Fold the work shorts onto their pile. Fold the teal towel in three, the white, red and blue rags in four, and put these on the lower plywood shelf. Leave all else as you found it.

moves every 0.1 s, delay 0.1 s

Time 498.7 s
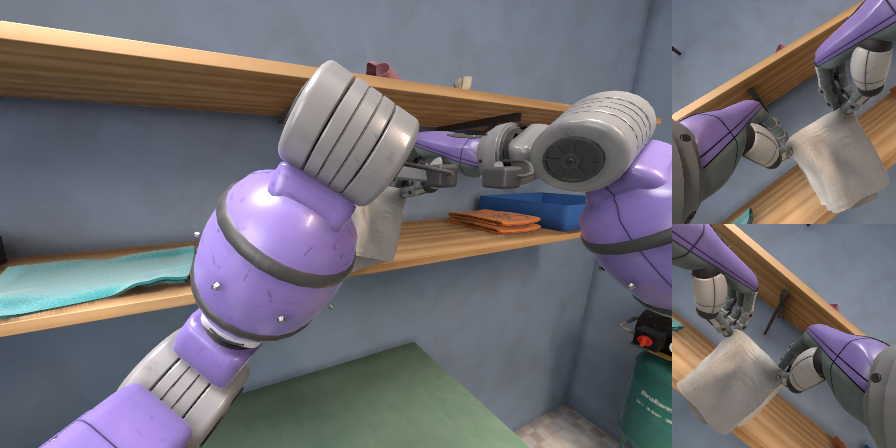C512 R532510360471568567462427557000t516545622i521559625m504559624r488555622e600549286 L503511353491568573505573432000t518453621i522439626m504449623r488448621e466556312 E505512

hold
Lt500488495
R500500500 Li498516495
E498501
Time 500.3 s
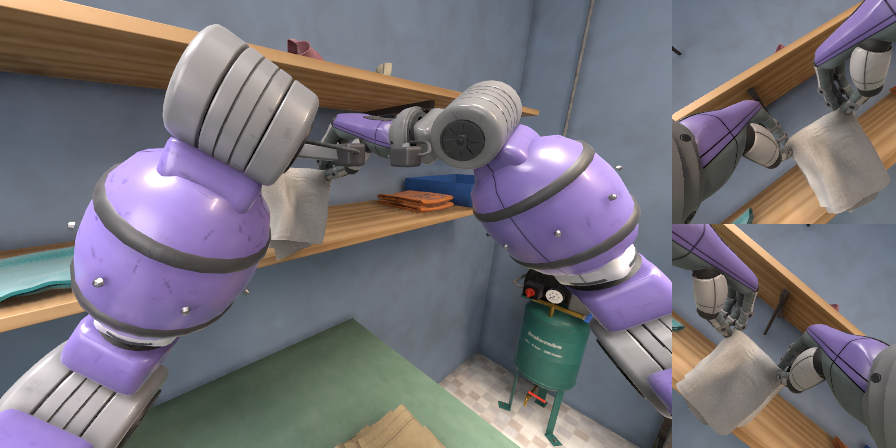C515 R502509363456568559450427547000t516545622i521559625m504559624r488555622e585548306 L476510350475568569520573435000t517454622i521440626m504450622r488450621e448555302 E492515

hold
hold
hold
hold
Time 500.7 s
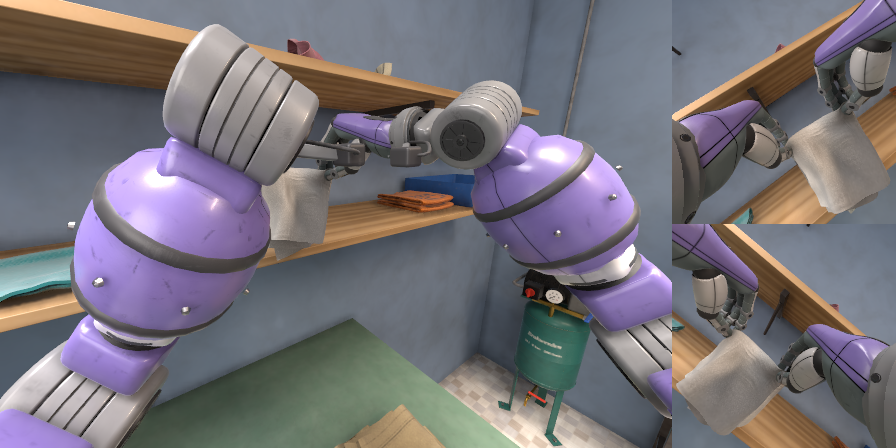C515 R502509363456568559450427547000t516545622i521559625m504559624r488555622e585548306 L476510350475568569520573435000t517454622i521440626m504450622r488450621e448555302 E492515

hold
hold
hold
hold
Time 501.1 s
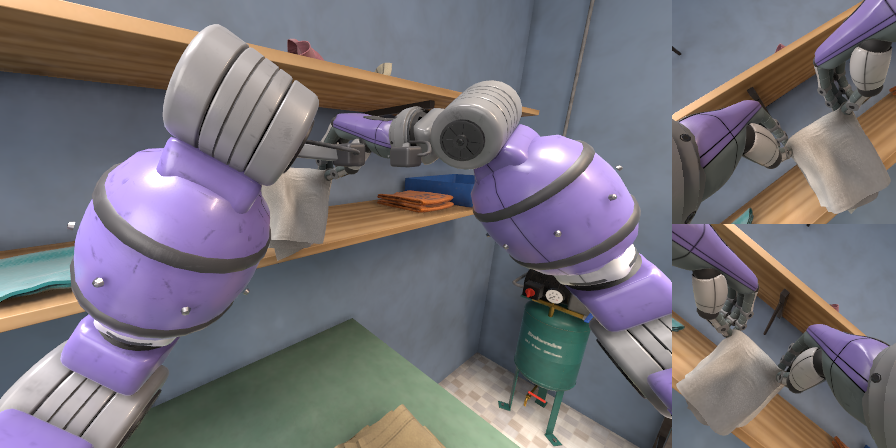C515 R502509363456568559450427547000t516545622i521559625m504559624r488555622e585548306 L476510350475568569520573435000t517454622i521440626m504450622r488450621e448555302 E492515

hold
hold
R500506503499500500500e498507503 L500505502499500500500e506508502
R499517506498500500500e494521510 L499516506498500500500e516524507
R499527507e491533517 L499526507498500500500e524538512
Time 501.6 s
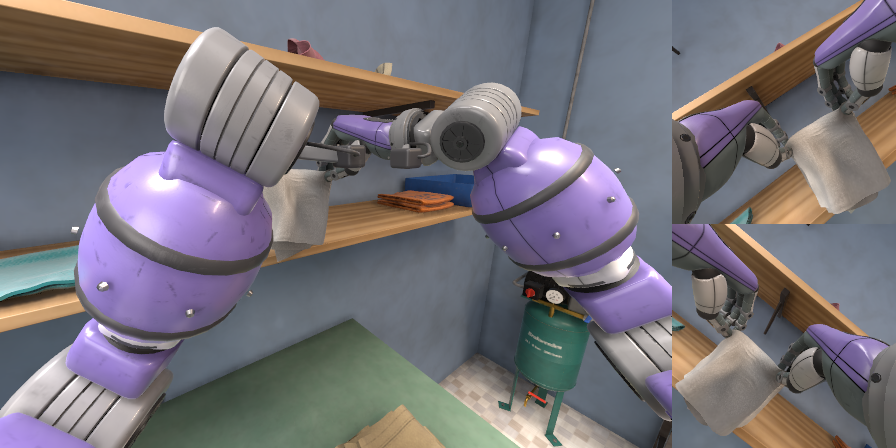C515 R502511363456569558450428548000t516545622i521559625m504559624r488555622e584550307 L476512349475569568520572434000t517454622i521440626m504450622r488450621e452559301 E492515

R500527503499500500500e492537519 L500526503e529540514
R501517497501500500500e492530518 L501517497e530532513
R502507493502500500500e492521516 L501507492502499500500e530523510
R501497492502500500500e493510510 L500498491503499500500e528512504
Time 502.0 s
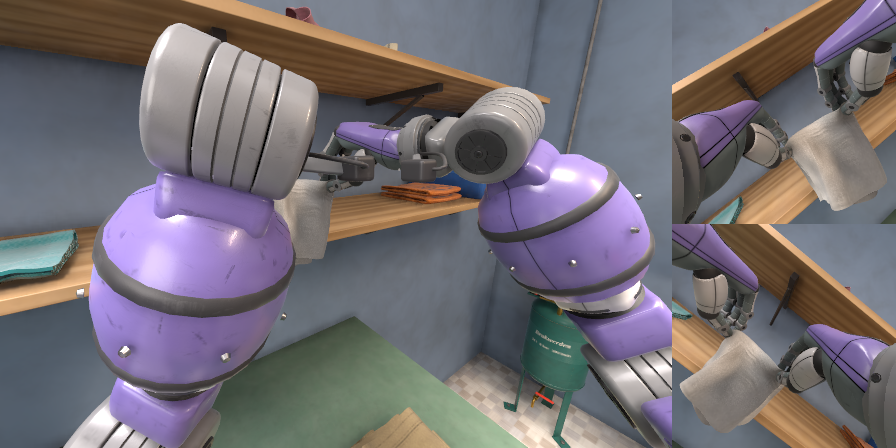C515 R503511353456569558450428548000t516545622i521559625m504559624r488555622e582554304 L477511340475569568520572434000t517454622i521440626m504450622r488450621e465564297 E492515

R501494495502500500500 L500495494e518504499
R501496498 L500497498501500501500e506501498
hold
hold
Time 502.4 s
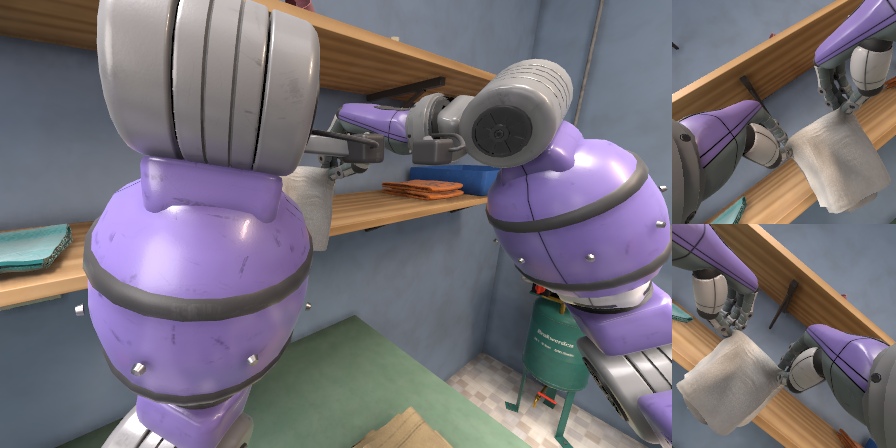C515 R504508351456568559450427546000t516545622i521559625m504559624r488555622e581553305 L477509338475568569520574435000t517454622i521440626m504450622r488450621e470563296 E492515

hold
hold
hold
hold
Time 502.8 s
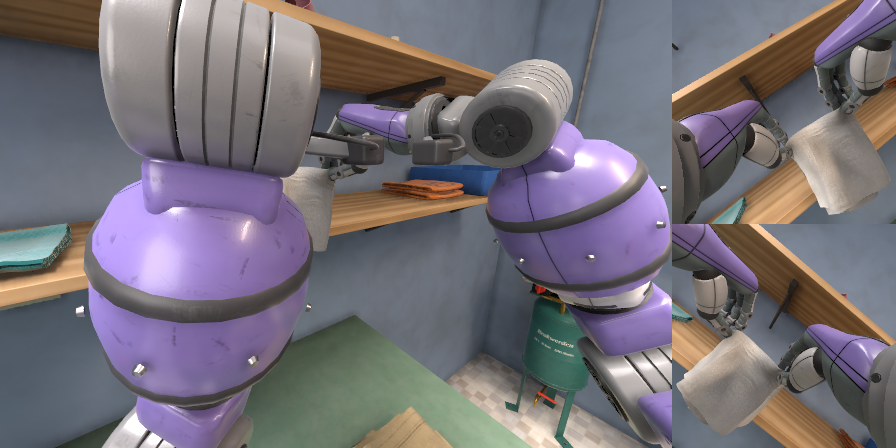C515 R504508351456568559450427546000t516545622i521559625m504559624r488555622e581553305 L477509338475568569520574435000t517454622i521440626m504450622r488450621e470563296 E492515

hold
hold
hold
hold
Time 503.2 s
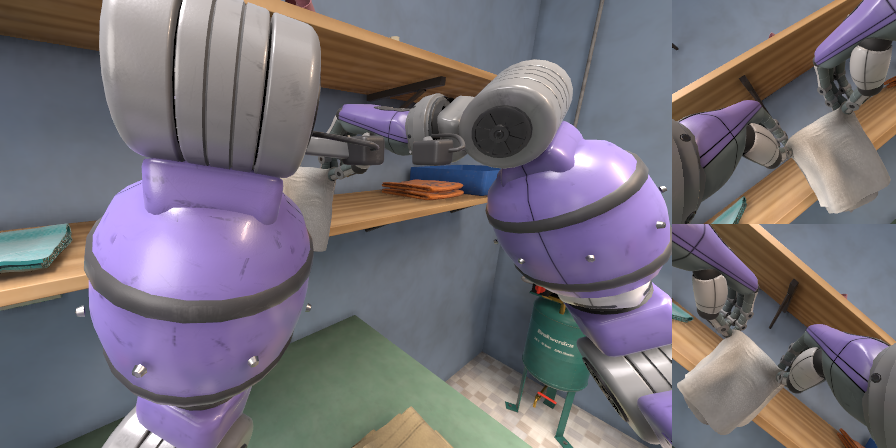C515 R504508351456568559450427546000t516545622i521559625m504559624r488555622e581553305 L477509338475568569520574435000t517454622i521440626m504450622r488450621e470563296 E492515

hold
R507503507499500500500 L508502507499500500500e497498501
R515504512 L516503513e495494502
R518505515498500499500 L520503515498500499500e494492503
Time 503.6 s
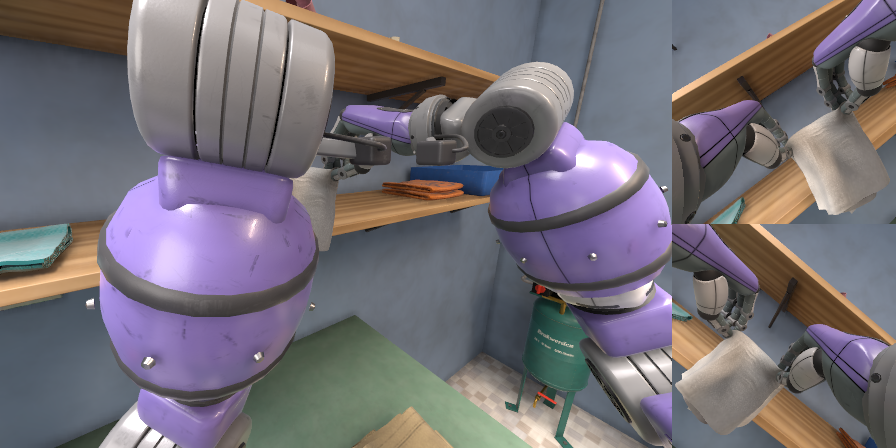C515 R507509353456568559450427547000t516545622i521559625m504559624r488555622e583554304 L481509340475568569520573435000t517454622i521440626m504450622r488450621e470562296 E492515

R517505515498500499500 L519504515e494491503
R516504514 L517505515e494492502
R515506514498500500500 L517505515499500500500e494492502
R513506514498500499500 L516506514498500500500e495491502
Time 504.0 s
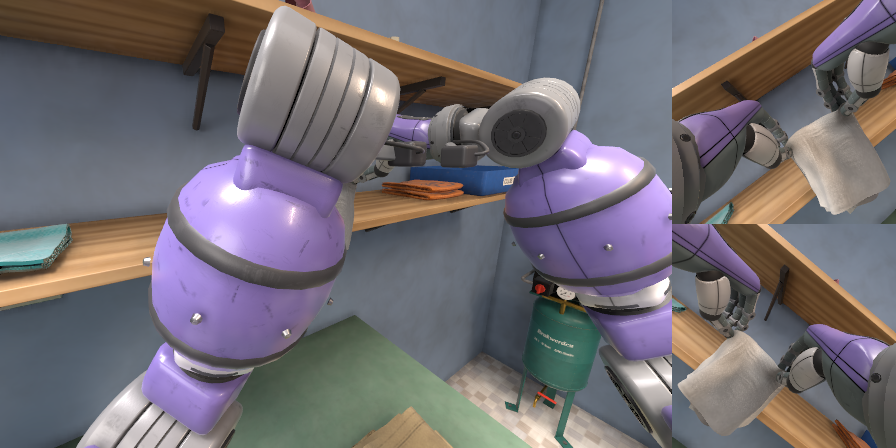C515 R514511359457570557449429549000t516545622i521559625m504559624r488555622e586555302 L488511346475569567520572434000t517454622i520440626m504450622r488450621e467559297 E492515

R513507515498500499500 L515507514498500499500e495492502
R511508514 L513508514498501499500e494494502
R509509513498500500500 L511509513498501499500e494494502
R505510512498500499500 L507509511e494497502
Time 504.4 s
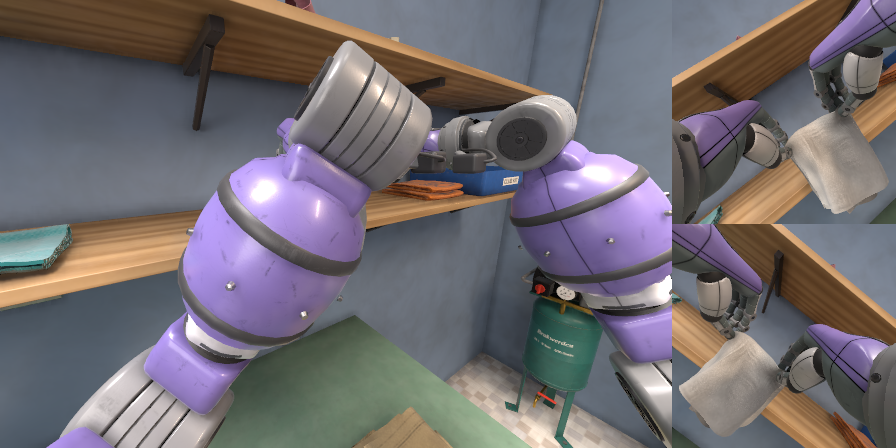C515 R519514365457572555448431550000t516545622i521559625m504559624r488555622e588556301 L494514352475572565521569431000t517454622i520440626m504450622r488450621e465555298 E492515

R502511511498501499500 L504510510498500499500e494500501
R498515511498500499500 L499514511e490502500
R494517513498500499500 L495517513498501499500e483503500
R490519516498500499500 L490519516498501499500e478502501
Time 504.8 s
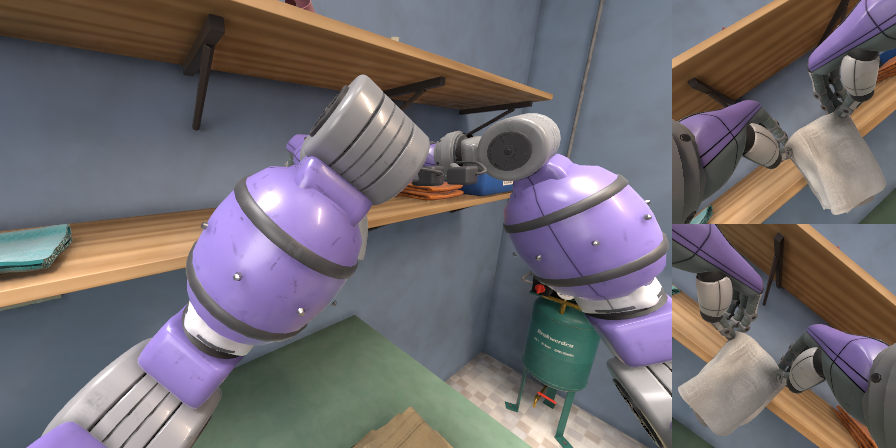C515 R518520370458574553447433552000t516545622i521559625m504559624r488555622e586558302 L494520357476574563521568430000t517454622i520440626m504450622r488450621e460556299 E492515

R488518519498500499500 L488518520498500498500e475498501
R487512521499500499500 L487512521e477493501
R487505522 L487505521499500499500e481491500
R487503522 L486503522e487495500
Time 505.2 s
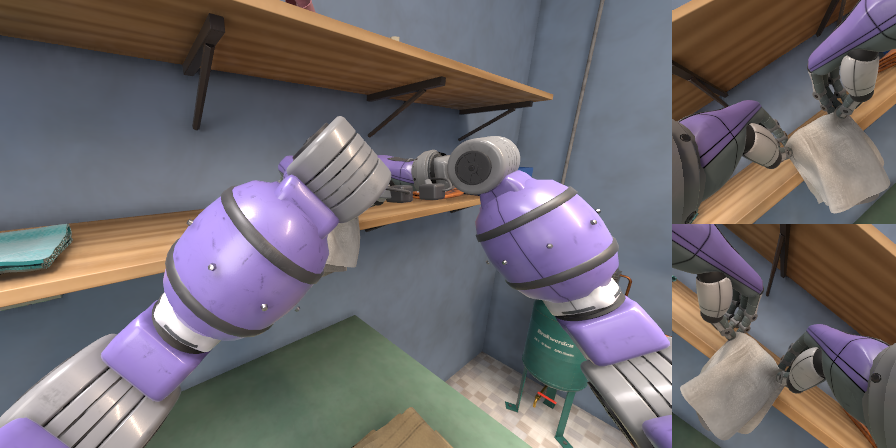C515 R514525377459576551446435554000t516545622i521559625m504559624r488555622e583559303 L490525364477575562523566428000t517454622i520440626m504450622r488450621e453554299 E492515

R487502523499501499500 L486501524e492497500
R486503524 L486502524
R486500524500500500500 L486501523499501500500
R487502522 L487502522
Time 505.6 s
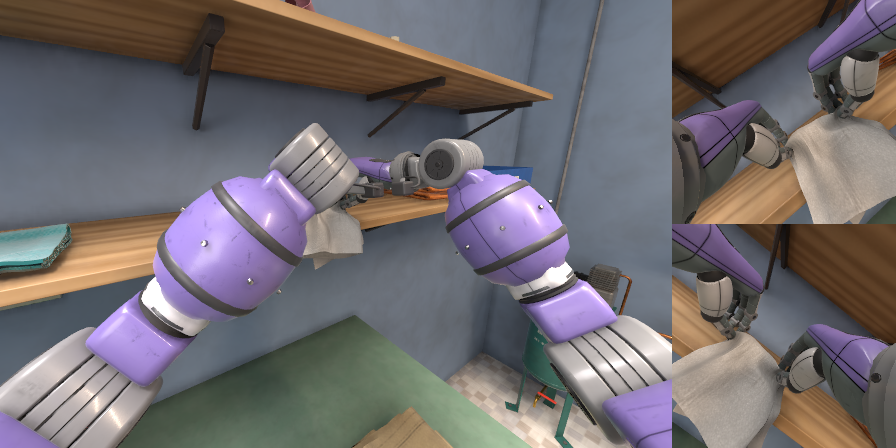C515 R508526389460577550446436555000t516545622i521559625m504559624r488555622e572554308 L484526375478576561523565427000t517454622i520440626m504450622r488450621e448552299 E492515

R488502521 L488502522
R488502521 L488503521
R489502519 L489502519
R489502519 L489502518
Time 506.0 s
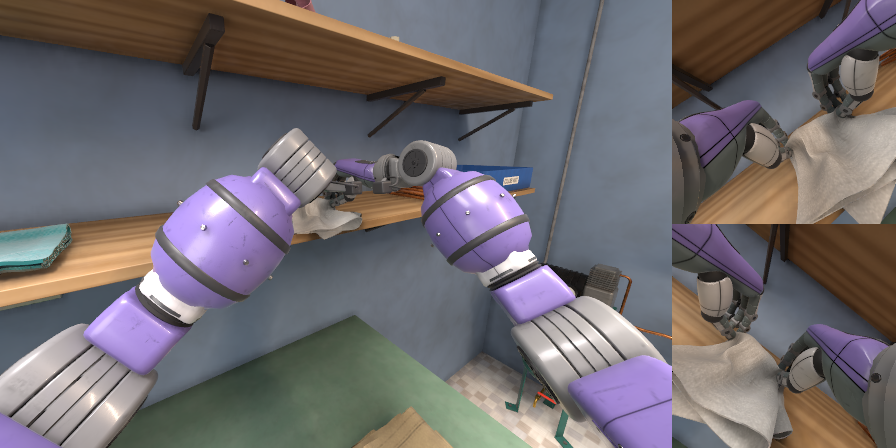C515 R502527398460577550446436555000t516545622i521559625m504559624r488555622e564550310 L478527385478577560522564427000t517454622i520440626m504450622r488450621e448551299 E492515

R490502517 L490502517
R490501517 L491502517
R491502516 L491501516
R491501515 L492501515
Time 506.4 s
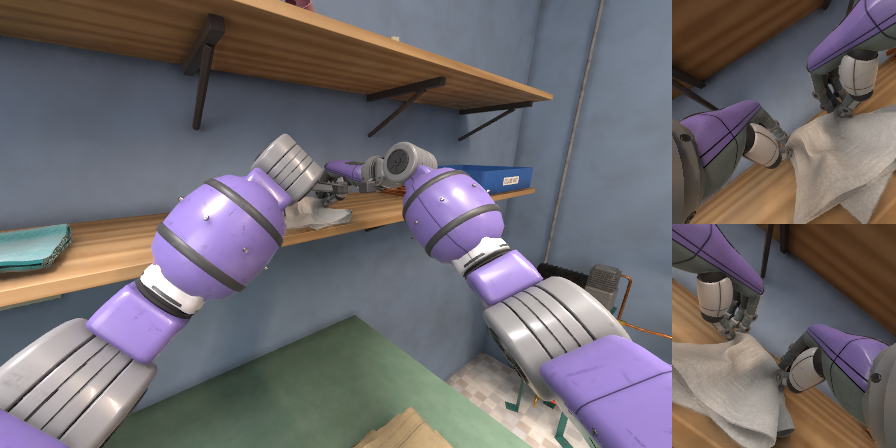C515 R498528405460577550446436555000t516545622i521559625m504559624r488555622e556545311 L475528392478576560522564427000t517454622i520440626m504450622r488450621e448550299 E492515

R492501515 L492502514
R492501514 L492502513
R493501513 L492502513
R495500508 L495501508
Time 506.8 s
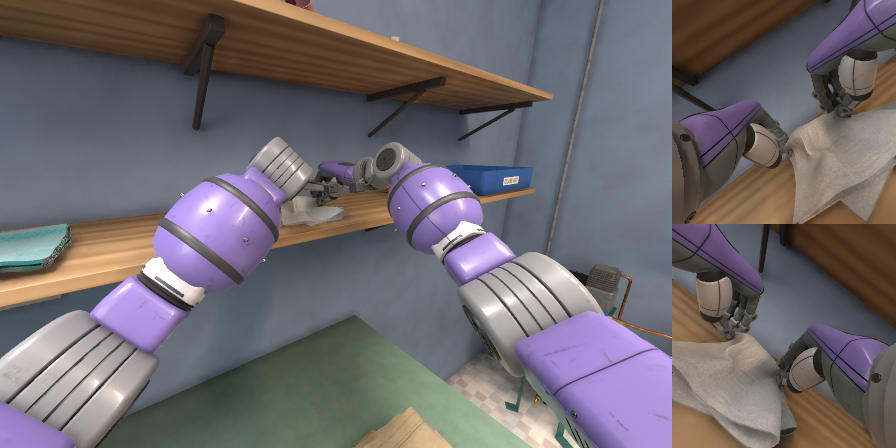C515 R495529411460577550446436555000t516545622i521559625m504559624r488555622e550540312 L472528397478577560522564427000t517454622i520440626m504450622r488450621e449548299 E492515

hold
L500500500
hold
R500501501i500487496
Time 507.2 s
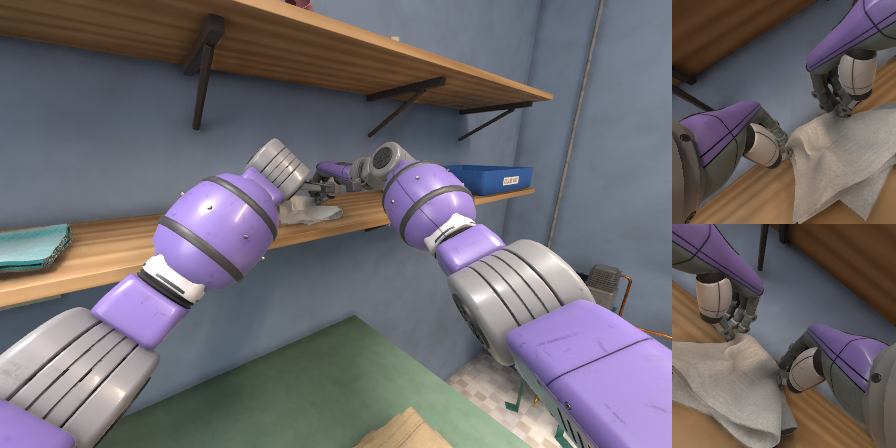C515 R495528412460576550446436555000t516545622i521559625m504559624r488555622e547536311 L471528399478576561522565427000t517454622i520440626m504450622r488450621e449548299 E492515

R500500502501500500500t501508497i500490497m501497499r500501500 L499499501501500500500t500492497i500513496m500498501r500498500
R499498502502500501500t500497500i500497499m501500500r500504500 L498498502502500501500t499502500i500507497m500495502r500494500
R499497502502500501500t499487502i499504500m500504501r500508500 L497498502503499501500t498514502i500498499m500488503r500492500
R499498503502500501500t499489502i500502500m500501501r500505500 L497498503503499501500t498511502i500502499m500493502
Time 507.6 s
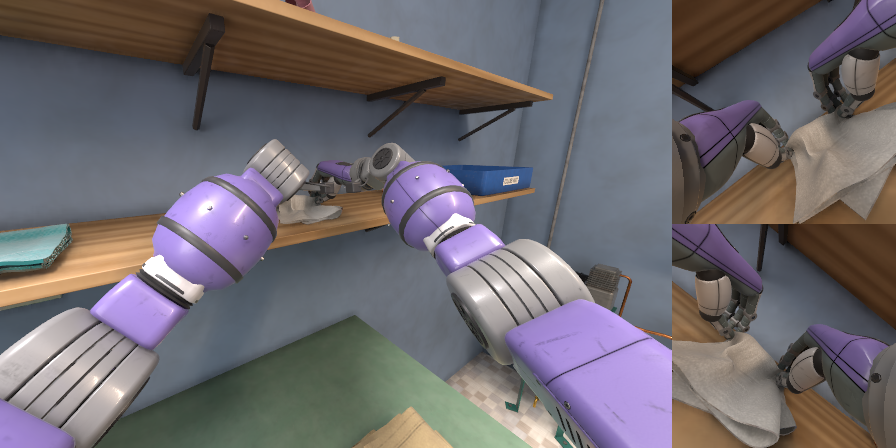C515 R495528413459575552447434553000t516543622i521558625m504559624r488557622e546536311 L470528399477575562522566428000t517456622i521441626m504447624r488446621e449548299 E492515

R499497504503500502500t499485502i500508500m500506501r500508500 L497498503503500502500t499515502i500495500m500490501r500491500
R498498504504500502500t500495501i500503500m500502500r500502500 L498498503504500502500t500505501i500498500m500497500r500495500
R498497503504500502500t500493500i500507500m500507500r500507500 L498497503504500502500t500508500i500492500m500493500r500491500
R498497503504500502500t500499500i500501500m500502500r500502500 L498496504504500503500t500501500i500498500m500498500r500498500e496499499
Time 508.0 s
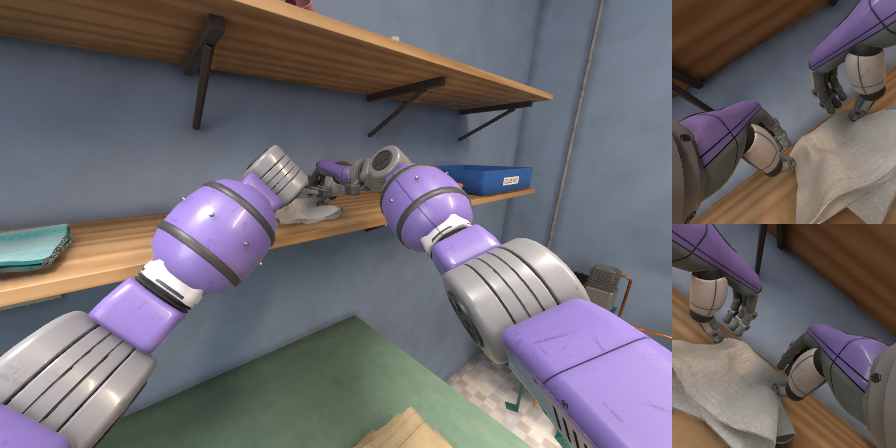C515 R494527415457571556448430550020t515529625i521564625m504564625r488565622e545536311 L469527401475571566521571432019t515470624i521437625m504437625r488436621e448549299 E492515

R498495504505500503500t500496500i500504500m500505500r500505500 L498495504505500503500t500505500i500494500m500495500r500494500e495498499
R498495504505500503500t500498500i500502500m500501500r500501500 L498494503505500503500t500502500i500498500m500498500r500498500
R498494503505500503500t500497500i500503500m500503500r500503500 L498493503505500503500t500503500i500496500m500497500r500496500
R499493503505500503500m500501500 L499493503505500503500t500502500m500498500
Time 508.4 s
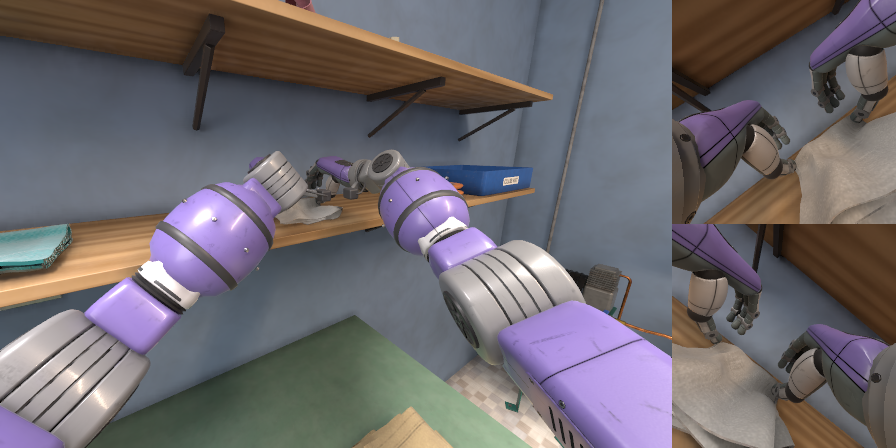C515 R493525416455566560451426545027t515526625i521568625m504568625r488568622e544536311 L468524402472565571518576437026t515474624i521432625m504433625r488432621e447548299 E492515

R499492501504500502500r500501500 L499492502504500502500
R500491500503500502500 L499492500503500501500
R500492500 L500492499502500501500
R500493500501500501500 L501493499
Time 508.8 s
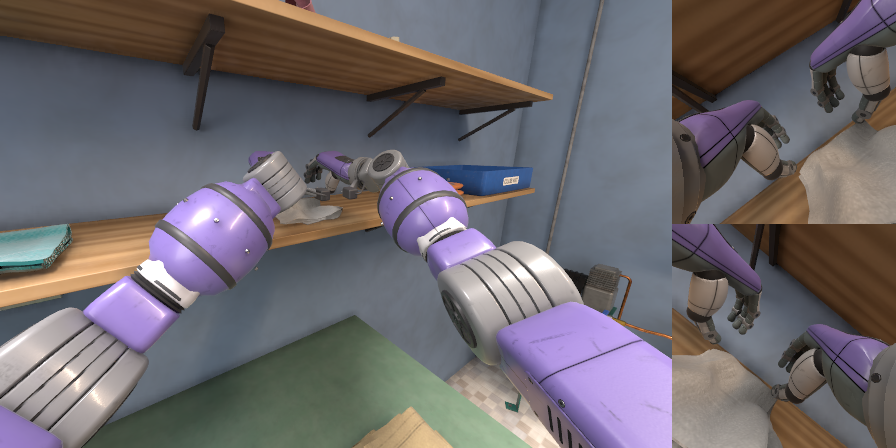C515 R493521417453561564453421541029t515525625i521569625m504569625r488570622e544536311 L468520403470560574515580441030t515475624i521431625m504431625r488430621e446547299 E492515

R500492499 L501492499501500501500
R501493498502500501500 L501493499
R501493498 L501493498502500501500
R502495498 L501494498
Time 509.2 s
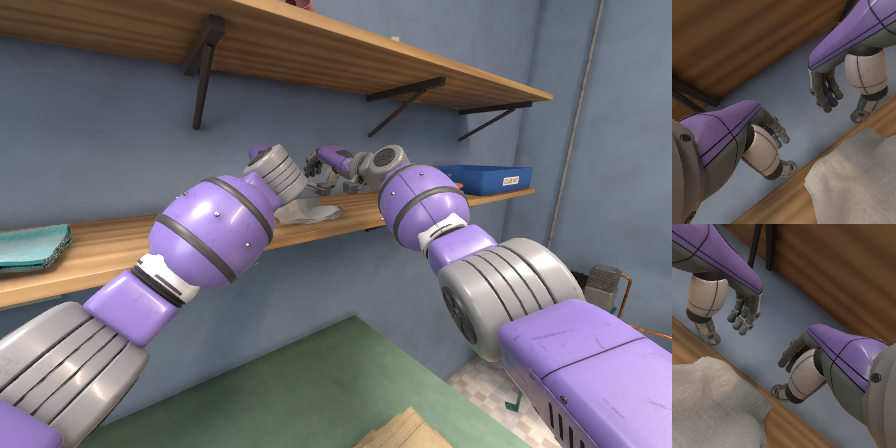C515 R493518416452559565454420539029t515525625i521569625m504569625r488570622e544536311 L468517403470559575514581443030t515475624i521431625m504431625r488430621e447546299 E492515

R502494498501500500500 L501494498
R501495497 L501494497501500500500
R501495497501500501500 L502495497
R501495497 L501496497
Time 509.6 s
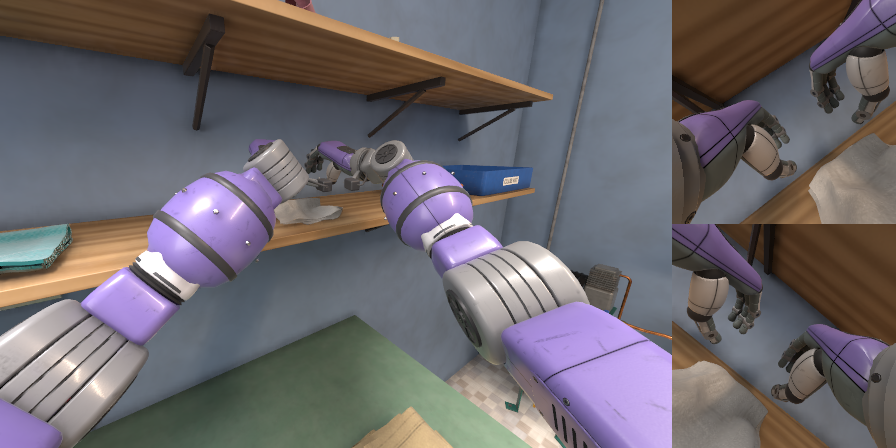C515 R493515415452558566455419538029t515525625i521569625m504569625r488570622e546537311 L469515401469557576514582444030t515475624i521431625m504431625r488430621e446546299 E492515

L502497498
R501499499
L500500500
hold
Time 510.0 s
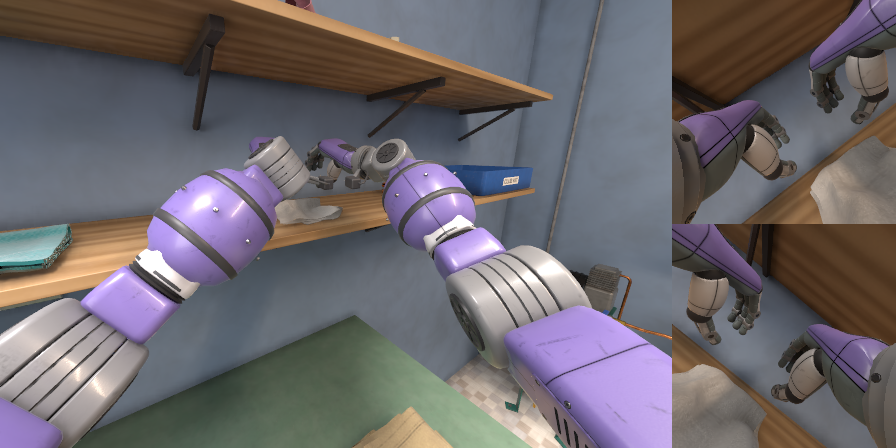C515 R494514415452558566455419538029t515525625i521569625m504569625r488570622e546538311 L469514401469557576514582444030t515475624i521431625m504431625r488430621e447545299 E492515

R500499500 L500499499
R502495496498501497500 L502496494497501500500
R505491491496502495500 L504492488494503499500
R507488487495503493500 L505489484492503498500
R507489486494503492500 L505489482491503498500
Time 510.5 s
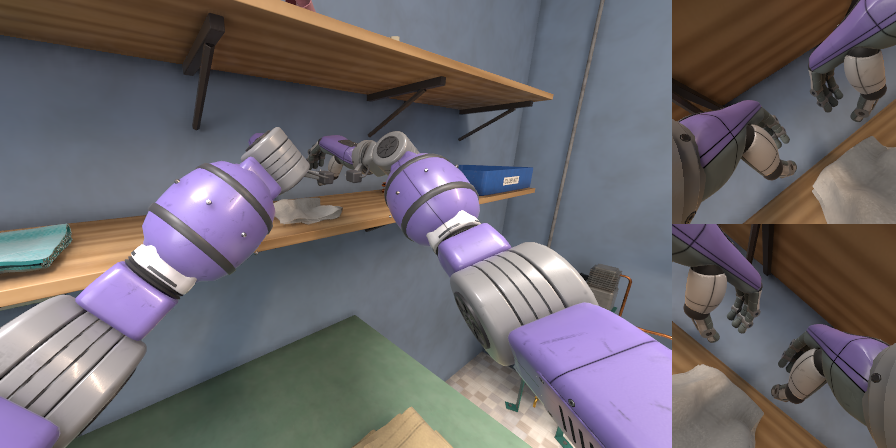C515 R495512413455561565453422541029t515525625i521569625m504569625r488570622e548536311 L470512398471561574513579440030t515475624i521431625m504431625r488430621e446544299 E492515

R507488485493503492500 L505489481490503498500
R508489483492503492500 L504490479488504497500
R509490482491504492500 L505490477488504496500
R510490481489505494500 L504490476488504495500
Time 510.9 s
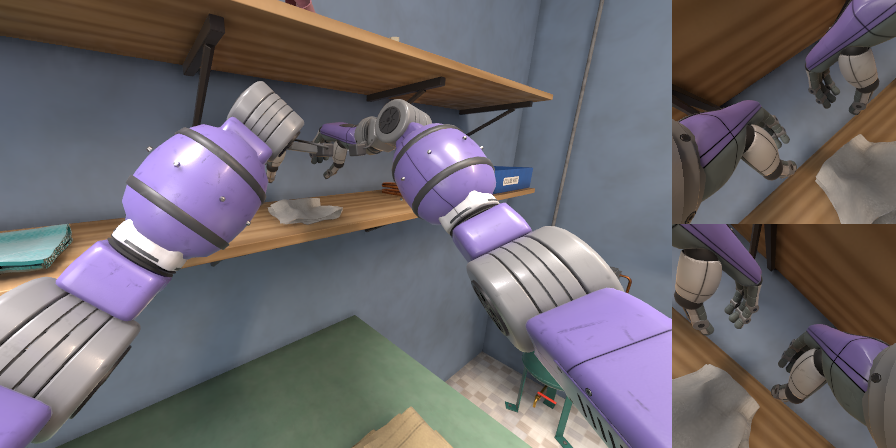C515 R498508406465572560446433551029t515525625i521569625m504569625r488570622e552532311 L472508390477572565513569429030t515475624i521431625m504431625r488430621e446539299 E492515

R510492481489505495500 L503491477489503494500
R509493481489505495500 L502493478489502494500
R508494483490504496500 L501495480490502495500e497486498
R507495484491504497500 L500496482491502496500e493485497
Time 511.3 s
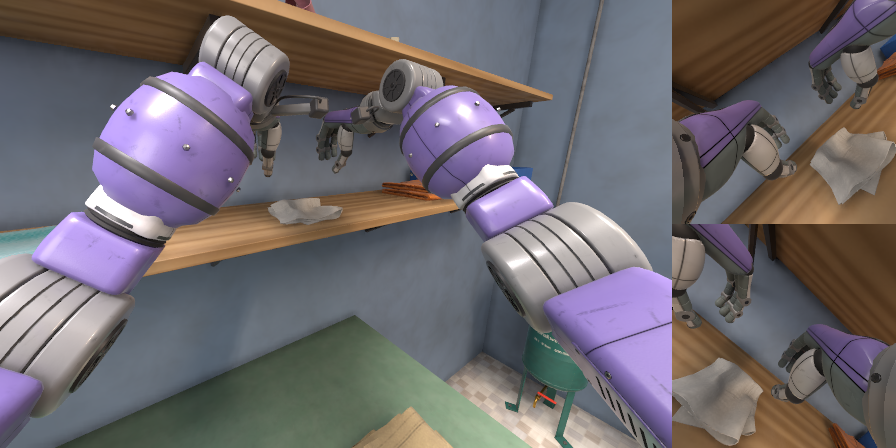C515 R503505396477585548446448566029t515525625i521569625m504569625r488570622e554525309 L474505378487585552514553416030t515475624i521431625m504431625r488430621e446532298 E492515

R506498486492504497500 L499496484492502496500e491486496
R506497487493503497500 L499497486493502496500e491487496
R504499492495502498500 L499499492e493492497
Le498497499
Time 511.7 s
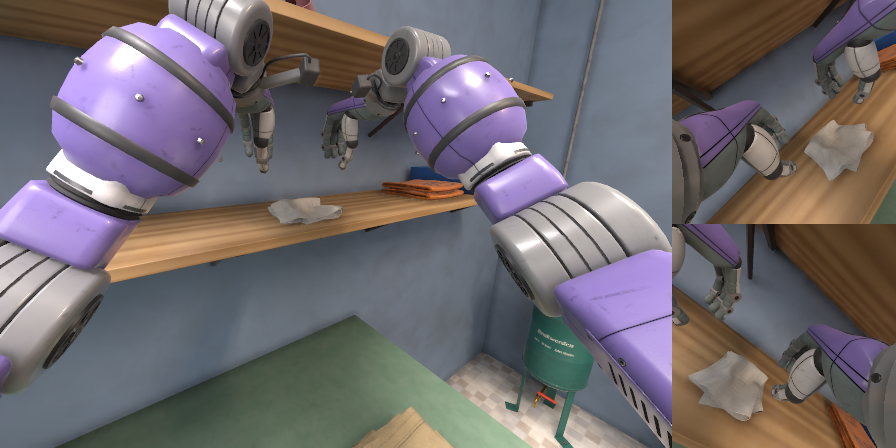C515 R506504390482590539448458574029t515525625i521569625m504569625r488570622e555521308 L473504371493590543514543411030t515475624i521431625m504431625r488430621e442527297 E492515

hold
hold
hold
hold
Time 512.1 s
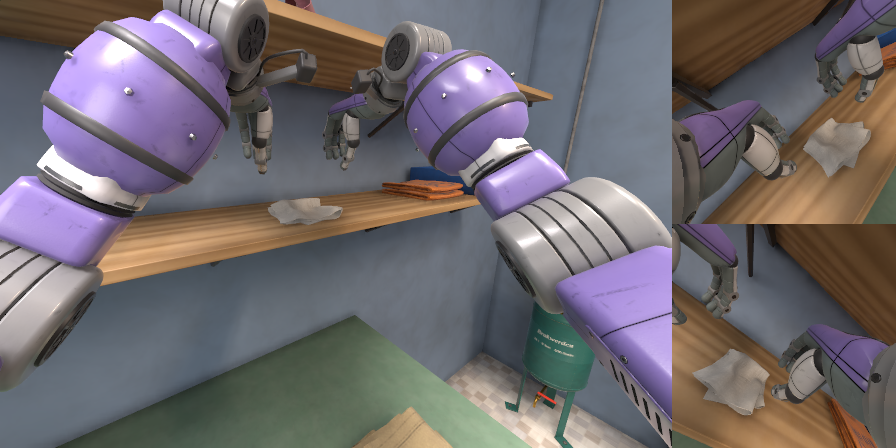C515 R506504390483591538448458575029t515525625i521569625m504569625r488570622e554521308 L473504371493590542514543411030t515475624i521431625m504431625r488430621e442528297 E492515

R499499499
hold
L500500500
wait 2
R505500490500501500500t500499500i500501500m500501500r500501500e513505501 L499500485500501500500t500501500e487499497
